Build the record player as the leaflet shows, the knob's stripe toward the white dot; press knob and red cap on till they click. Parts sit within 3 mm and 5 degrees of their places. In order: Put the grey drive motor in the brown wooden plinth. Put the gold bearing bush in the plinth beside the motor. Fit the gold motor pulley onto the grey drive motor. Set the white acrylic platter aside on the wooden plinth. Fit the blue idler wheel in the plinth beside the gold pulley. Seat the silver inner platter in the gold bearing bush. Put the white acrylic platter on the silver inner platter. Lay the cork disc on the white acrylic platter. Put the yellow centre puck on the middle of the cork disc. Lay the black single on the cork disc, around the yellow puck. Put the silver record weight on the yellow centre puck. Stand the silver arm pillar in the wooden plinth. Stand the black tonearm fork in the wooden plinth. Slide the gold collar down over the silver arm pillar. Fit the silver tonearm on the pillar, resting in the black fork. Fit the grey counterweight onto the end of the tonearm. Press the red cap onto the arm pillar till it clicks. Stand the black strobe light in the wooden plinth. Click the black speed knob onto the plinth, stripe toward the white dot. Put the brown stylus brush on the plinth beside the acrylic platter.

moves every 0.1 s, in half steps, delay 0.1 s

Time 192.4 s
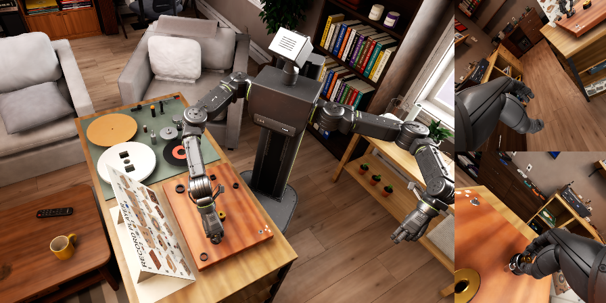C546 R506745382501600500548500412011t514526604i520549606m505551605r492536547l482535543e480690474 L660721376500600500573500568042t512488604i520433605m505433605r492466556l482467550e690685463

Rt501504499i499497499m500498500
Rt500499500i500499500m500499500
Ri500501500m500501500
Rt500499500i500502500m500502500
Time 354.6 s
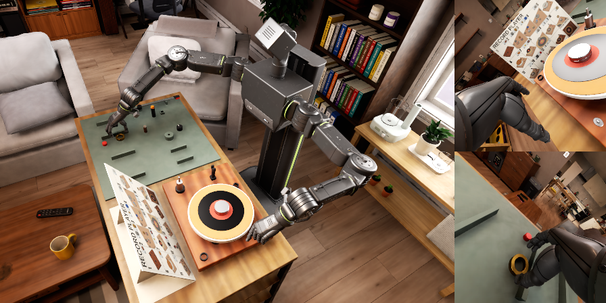C546 R384753516500600500412500452054t513506605i520572605m506572605r492534555l482533550e452685581 L542720369501600500596499529053t513506605i513416605m505463562r492467555l482467550e625687416

R503538503
R501526503
hold
hold
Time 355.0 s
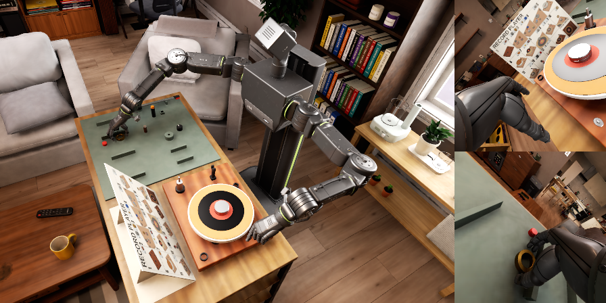C546 R384759517500600500412500452054t513506605i520572605m506572605r492534555l482533550e452688580 L542720369501600500596499529053t513506605i513416605m505463562r492467555l482467550e625687416

Rt500503500i500497500m500497500
Rt500508500i500492500m500492500
Rt500512500i500488500m500488500
Rt500503500i500496500m500495500
Rt500504499i500499499m500498499
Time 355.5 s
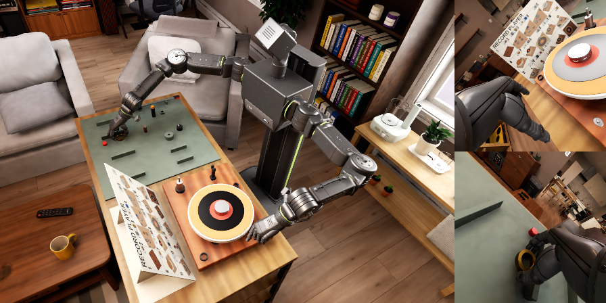C546 R384759517500600500412500452040t513513605i520565605m506565605r492534555l482533550e452689580 L542720369501600500596499529053t513506605i513416605m505463562r492467555l482467550e625687416

Rt501509498i499497499m500498498r500500498l500500498
Rt501512498i499495499m500496499
Rt500510499r500500498
Rt500511498i499493499m500494499r500500498l501500498
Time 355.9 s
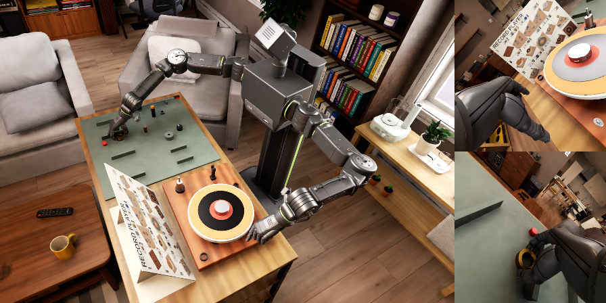C546 R384759517500600500412500452037t513515604i520564605m506564605r492534554l482533548e452689580 L542720369501600500596499529053t513506605i513416605m505463562r492467555l482467550e625687416

Rm500493499r500500498
Ri500493499r500500498l501500498
Rr500500498l500500498
hold
R504488500t501512498r499500498l500500498
R510470495
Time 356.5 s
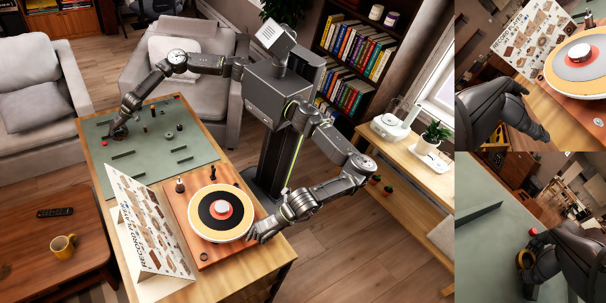C546 R384759517500600500412500452036t513515604i520563605m506563605r492534550l483533545e452689580 L542720369501600500596499529053t513506605i513416605m505463562r492467555l482467550e625687416

R526454478500496500500e500472500
R550450455500490500500r500501498l500501499e500466496
R574454432500486500500e501466492
R589460417500482500500e500470483
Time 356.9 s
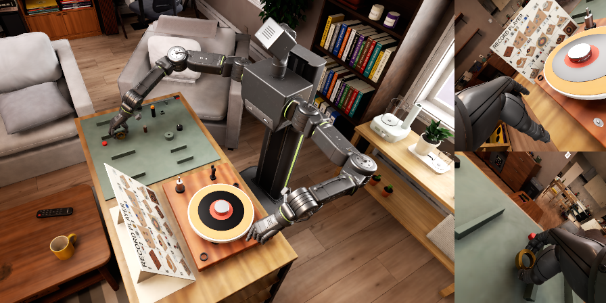C546 R387754514500600500413500450036t513515604i521563605m506563605r492534548l482533544e452685581 L542720369501600500596499529053t513506605i513416605m505463562r492467555l482467550e625687416

R595462411500482500500e499476476
R598464410500482500500e499476470
R601464408501482498500e499474459
R601464408499482497500e499476452
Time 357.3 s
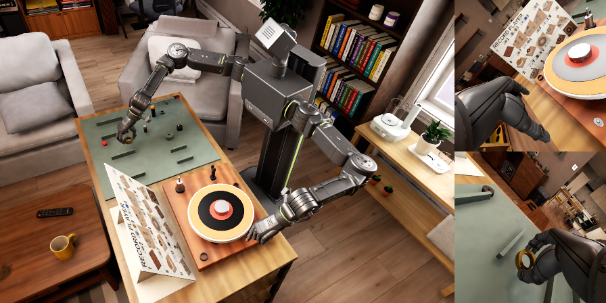C546 R401748500499600500419500442036t513515604i521563605m506563605r492535547l482534543e452680578 L542720369501600500596499529053t513506605i513416605m505463562r492467555l482467550e625687416

R601464408499482497500e501476449
R599462408498482499500e503476443
R599462408500482500500
R599464408500482500500
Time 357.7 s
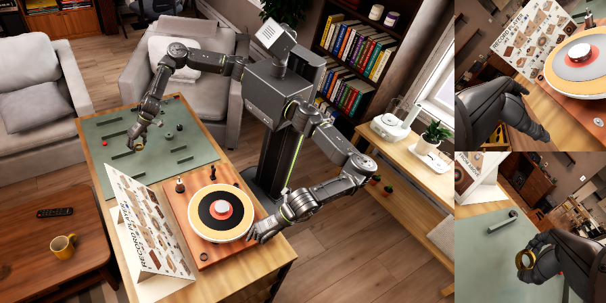C546 R417742484500600500425500434036t513515604i521563605m506563605r492535547l482534543e452676571 L542720369501600500596499529053t513506605i513416605m505463562r492467555l482467550e625687416

R599464408500482500500
R600464410500482500500e513480423
R600464410498482499500e518476421
R600464410498482499500
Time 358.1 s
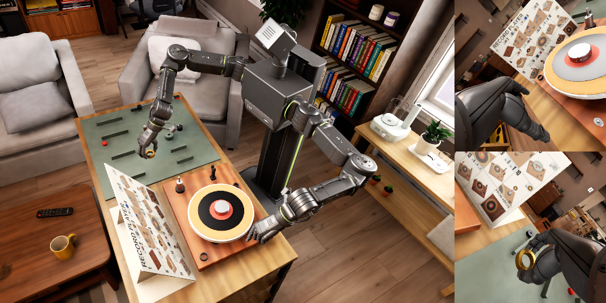C546 R433736469500600501432500427036t513515604i521563605m506563605r492535547l482534543e454673560 L542720369501600500596499529053t513506605i513416605m505463562r492467555l482467550e625687416

R598464410498482499500
R598462410500482500500
R597464411500482500500e534488414
R595466413500480500500e537490416
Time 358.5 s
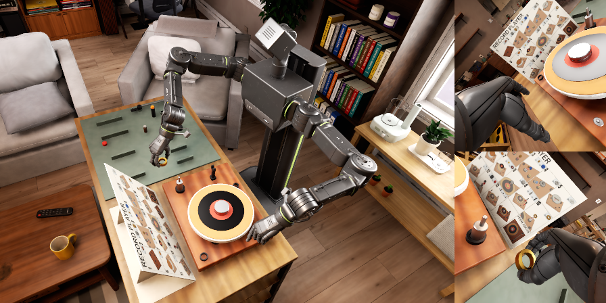C546 R447731456500600500438500421036t513515604i521563605m506563605r492535547l482534543e458669547 L542720369501600500596499529053t513506605i513416605m505463562r492467555l482467550e625687416

R587482420498482499500e537496422
R574506432498486499500
R555532453
R532546474
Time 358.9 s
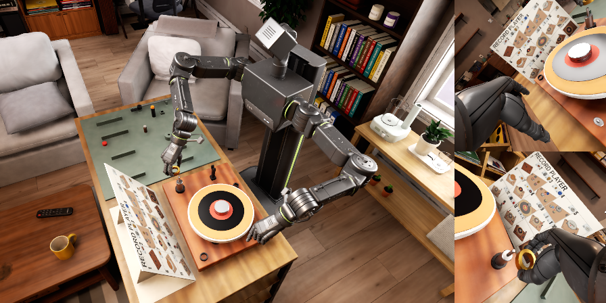C546 R463727440500600501447500415036t513515604i521563605m506563605r492535547l482534543e463668534 L542720369500600500596499529053t513506605i513416605m505463562r492467555l482467550e625687416

R514544491
R504528500
hold
hold
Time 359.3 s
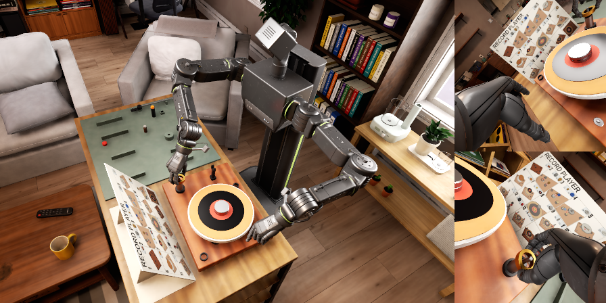C546 R467734436500600501449500414036t513515604i521563605m506563605r492535547l482534543e465672529 L542720369501600500596499529053t513506605i513416605m505463562r492467555l482467550e625686416

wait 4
R500498504
R500498506
hold
hold
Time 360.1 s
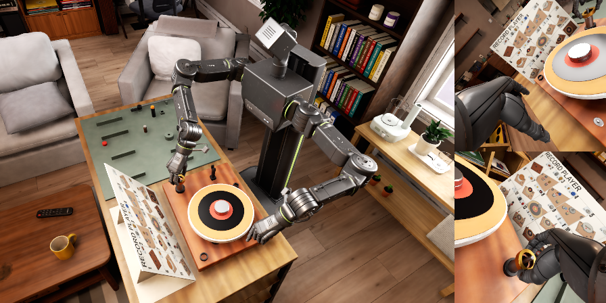C546 R467735436500600500449500414036t513515604i521563605m506563605r492535547l482534543e465673529 L542720369500600500596499529053t513506605i513416605m505463562r492467555l482467550e625686416

Rt502512498i498494499m499494498r500501500l500501500
hold
hold
R499500502
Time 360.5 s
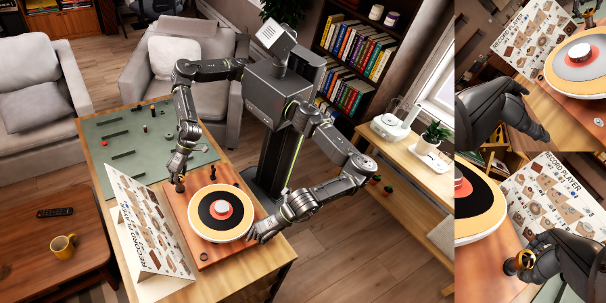C546 R467735437500600500449500414036t514515604i519563605m505563605r492535547l482535543e465673530 L542720369500600500596499529053t513506605i513416605m505463562r492467555l482467550e625686416

R498504499
R498508499
R500510500
R499512502t499512498
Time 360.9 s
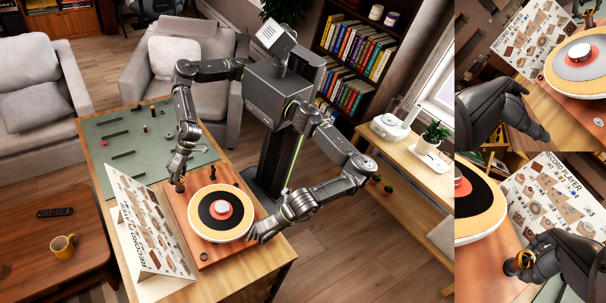C546 R467735436500600500449500414036t514515604i519564605m505563605r492536547l482535543e465673529 L542720369500600500596499529053t513506605i513416605m505463562r492467555l482467550e625686416

R501512503
R501514503
R501514503
R501514503
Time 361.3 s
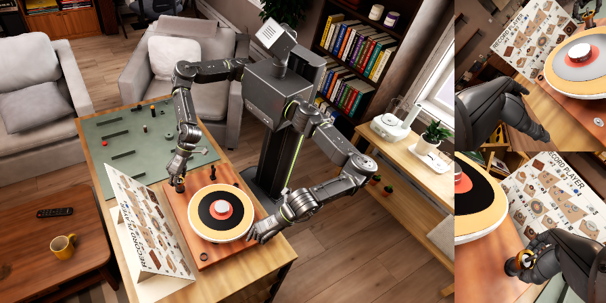C546 R467738436500600500449500414036t513515604i519564605m505563605r492536547l482535543e465674529 L542720369500600500596499529053t513506605i513416605m505463562r492467555l482467550e625686416

R501512503
R501512503
R501512503
R500514504e503506493
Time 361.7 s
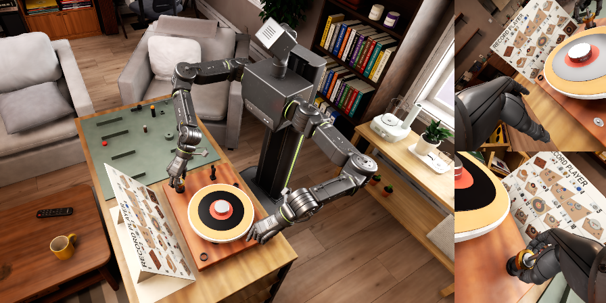C546 R467740436500600500449500414036t513515604i519564605m505563605r492536547l482535543e465676528 L542720369500600500596499529053t513506605i513416605m505463562r492467555l482467550e625686416

R500514504e503506493
R500514504e504506491
R501512503
R501512503
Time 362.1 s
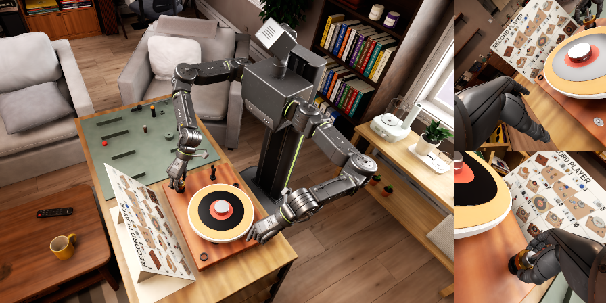C546 R467743436500600500449500414036t513515604i519563605m505563605r492536547l482535543e465677528 L542720369501600500596499529053t513506605i513416605m505463562r492467555l482467550e625687416

R501512503t499512498i500494499
R501514503
R501514503
R499510502
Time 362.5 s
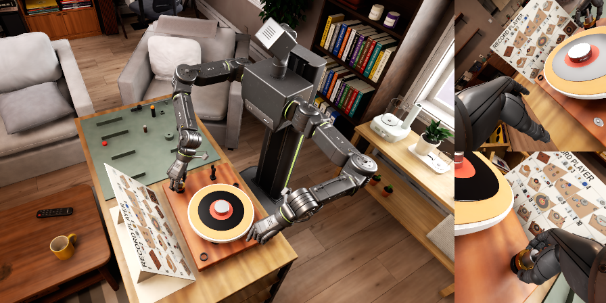C546 R467745436500600500449500414036t512515604i520563605m505563605r492536547l482535543e465678527 L542720369500600500596499529053t513506605i513416605m505463562r492467555l482467550e625687416

hold
hold
R500500504
hold
hold
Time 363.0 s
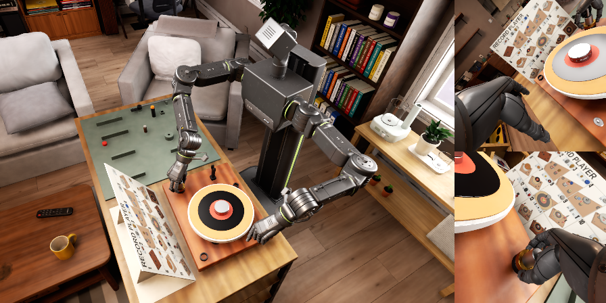C546 R467747436500600500449500414036t512515604i520563605m505563605r492536547l482535543e465679527 L542720369500600500596499529053t513506605i513416605m505463562r492467555l482467550e625687416

Rt500509499i500495500m501495499
Rt500503500i500498500m500498500
Rt500499500i500501500m500501500
Rt500499500i500502500m499501500
Rt500499500i500502500m500502500
Rt500498500i500503500m500503500
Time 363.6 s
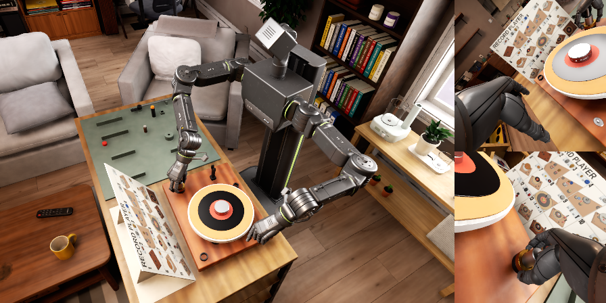C546 R467747436500600500449500414039t512513604i520564605m505564605r492536547l482535543e465679527 L542720369500600500596499529053t513506605i513416605m505463562r492467555l482467550e625687416

Rt500495500i500505500m500506500r500500501l500500501
Rt501495500m500505500r500499504l500499503
Ri500503500r500499503
Rr500499505l501498503
R501494503i500501500r500499504l501499503
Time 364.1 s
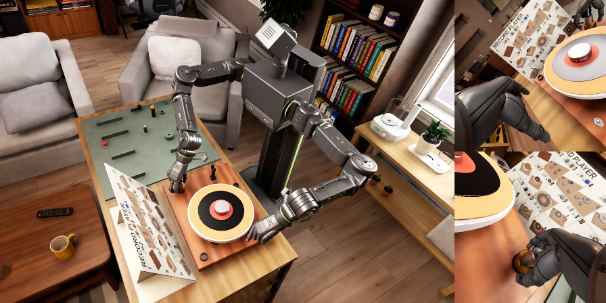C546 R467747436500600500449500414050t512508604i520570605m505570605r492535550l482534546e465679527 L542720369500600500596499529053t513506605i513416605m505463562r492467555l482467550e625687416

R501476503r500499504l501499502
R501452503r500500502
R501422503l500500501
R501402503l500500501e505450509
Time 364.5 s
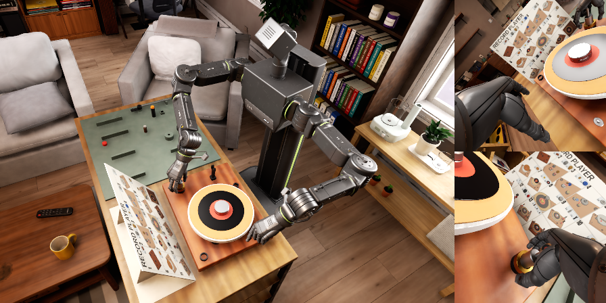C546 R467744436500600500449500414051t512507604i520571605m505571605r492534555l483533548e465677528 L542720369501600500596499529053t513506605i513416605m505463562r492467555l482467550e625687416

R501406503l500500501e508450507
R499420502l500500501
R501450503
hold
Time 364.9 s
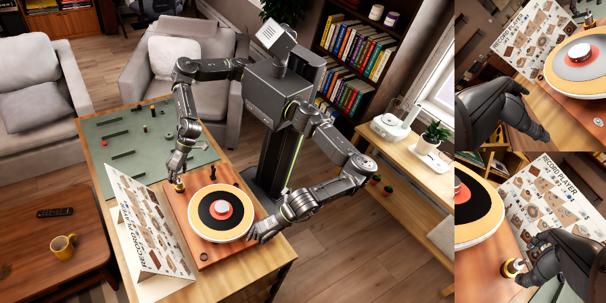C546 R467730436500600500449500414051t512507604i520571605m505571605r492534555l482533549e466670530 L542720369500600500596499529053t513506605i513416605m505463562r492467555l482467550e625687416

R499490504
hold
hold
R501498503
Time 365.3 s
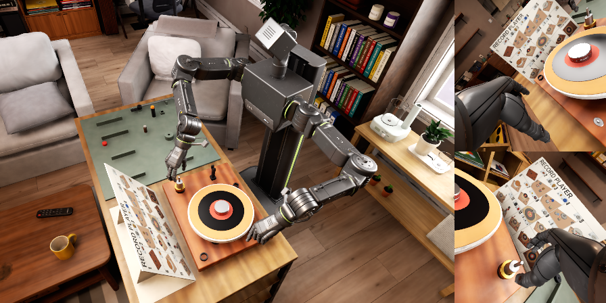C546 R467727436500600500449500414051t512507604i520571605m505571605r492534555l482533550e466668530 L542720369500600500596499529053t513506605i513416605m505463562r492467555l482467550e625687416

B500496497
B498484488
B495468476
B493455466
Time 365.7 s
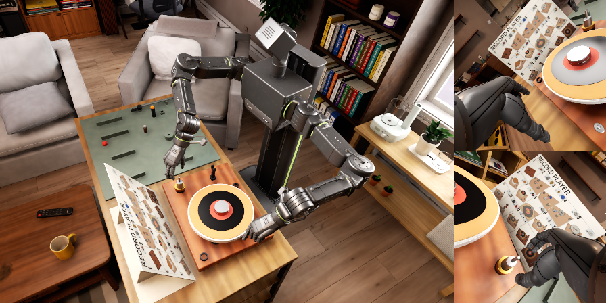C546 R463727440499600501447500415051t512507604i520571605m505571605r492534555l482533550e464668534 L537721372500600501596500527053t513506605i513416605m505463562r492467555l482467550e622687418

B492448462
B493450463
B494460470
R508500492502500501500 B497476482
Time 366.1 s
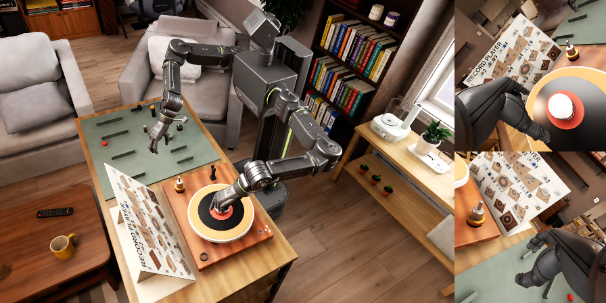C546 R444726470500600500439500421051t512507604i520571605m505571605r492534555l482533550e455668563 L511719396501600500598499518053t513506605i513416605m505463562r492467555l482467550e600687431

B499488491
B502486489
B503471478
B504456467
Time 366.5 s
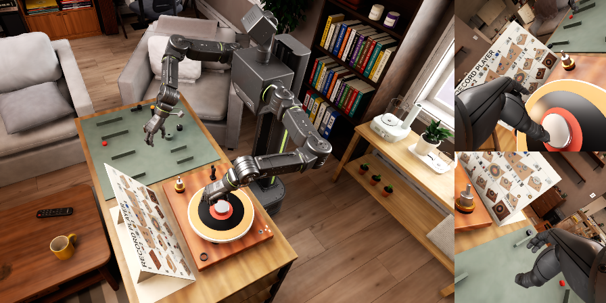C546 R438727482499600501435501424051t512507604i520571605m505571605r492534555l482533550e452668575 L501721404500600501599500513053t513506605i513416605m505463562r492467555l482467550e591687437

B504448462
B504449462
B504457469
B503473480
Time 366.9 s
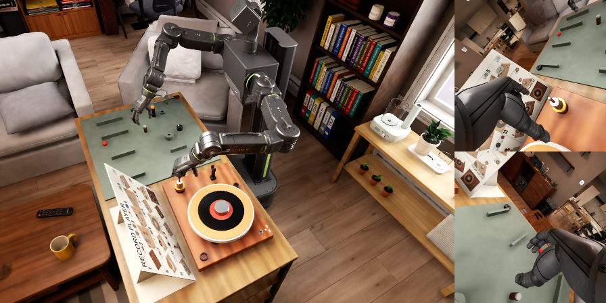C546 R416727517501600500427500431051t512507604i520571605m505571605r492534555l482533550e442668603 L470719433501600499600499502053t513506605i513416605m505463562r492467555l482467550e567687452

hold
hold
hold
hold
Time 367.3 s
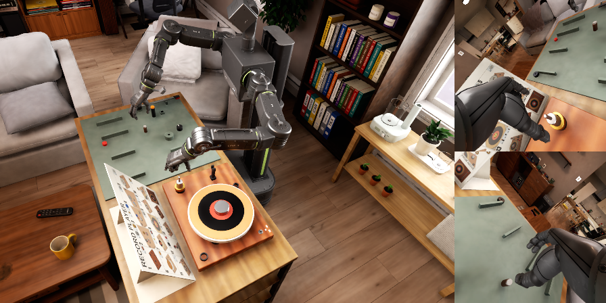C546 R414727522500600501426501433051t512507604i520571605m505571605r492534555l482533550e440668612 L466720436501600500600499500053t513506605i513416605m505463562r492467555l482467550e559687457

hold
hold
hold
hold
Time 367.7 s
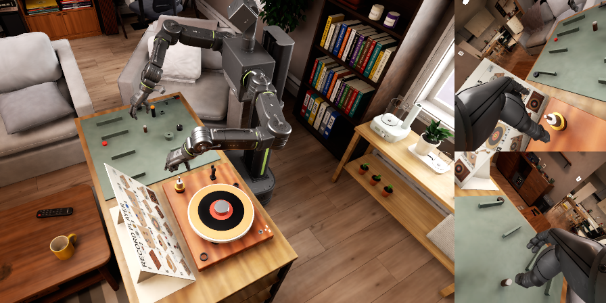C546 R413727522500600500426500433051t512507604i520571605m505571605r492534555l482533550e440668612 L466720437501600500600499500053t513506605i513416605m505463562r492467555l482467550e559687457

hold
hold
hold
hold
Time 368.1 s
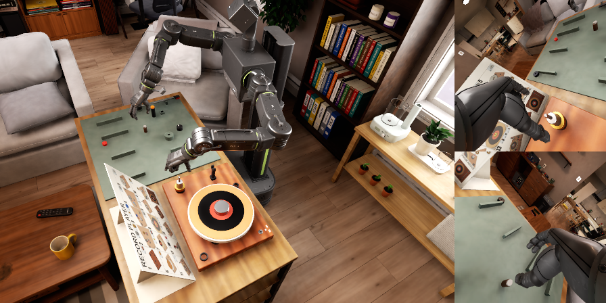C546 R414727522500600501426501433051t512507604i520571605m505571605r492534555l482533550e440668612 L466720436501600500600499500053t513506605i513416605m505463562r492467555l482467550e559687457

Lt500501500i501499500m500500506
Lt500503499i504497499m499493523
Lt500504499i506496499m499471539
Lt500504499i506496499m500451534
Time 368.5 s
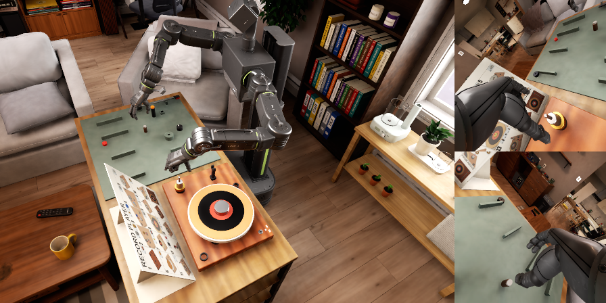C546 R414727522500600501426501433051t512507604i520571605m505571605r492534555l482533550e440668612 L466720436501600500600499500056t513507604i515415605m504461579r492467555l482467550e559687457

Lm501460518
Lm501476503
Lm501489499
hold
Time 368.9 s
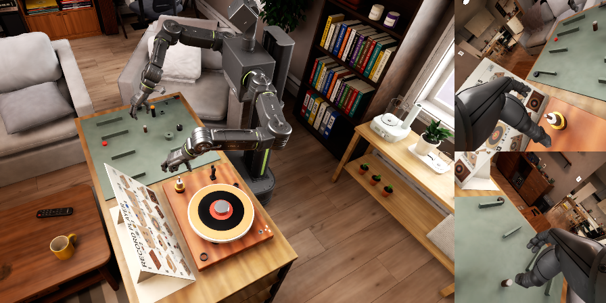C546 R414727522500600501426501433051t512507604i520571605m505571605r492534555l482533550e440668612 L466720436501600500600499500080t513510603i520413605m505415606r492467555l482467550e559687457

R502494506t500504500i500496500m501496500 L502494506t500496501i500504500m500505500
R499484514t500505500i500495500m501495500 L501480518t500491501i500509500m500513500
R494476524500494500500t500505500i500495500m500495500 L497472540500504500500t500487501i500510500m500513500
R491484533500480500500t500505500i500496500m500496500 L492480574500512500500t500487500i500507499m500512500
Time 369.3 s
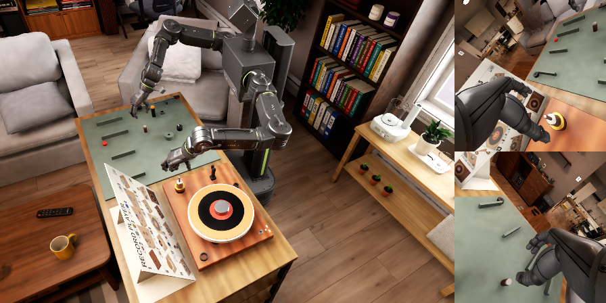C546 R413725523500600501426500433044t513511604i520567605m506567605r492534555l482533550e440668613 L466719437501600500600499500071t513504604i520421606m505421605r492467555l482467550e559687457

R487498543500466500500t500503500i500499500m500499500 L488498603500520500500t500488500i500508499m500512500
R482516557500456500500t500499500 L484514625500526500500t500488500i500511500m500512500
R479524567498452500500t500501500i500499500m500499500 L481522637500528500500t500489500i500512500m500505500
R478528571498450500500t500506500i499497500m500496500r500500499l500500499 L481524643500528500500t500496500i500505500m500504500
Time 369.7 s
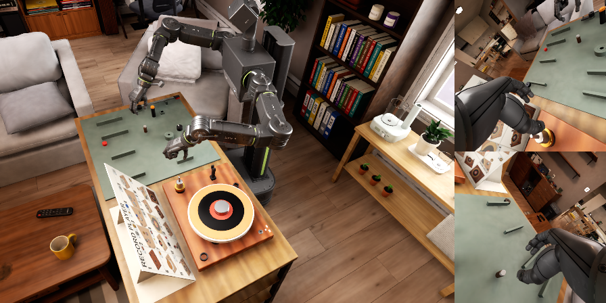C546 R411725530500600501439501421039t513513604i520565605m505565605r492534555l482533550e438669621 L464719453501600500599499489042t513489605i520432605m505435605r492467555l482467550e559687457

R476528574500450500500t500501500i499500500m499500500r499500500l500500501 L483524647502528500500t500497500i500504500
R476530574500450500500t500500501i500500501m500501500l500500501e493542568 L483524647502528500500t500501500i500501500m500501500
R476530574500450500500t500498500i501500500m500501500r500500501 L483524647502526500500e454498498
R476530574500450500500 L483524647502526500500t500499500i500501500m500501500e444496498
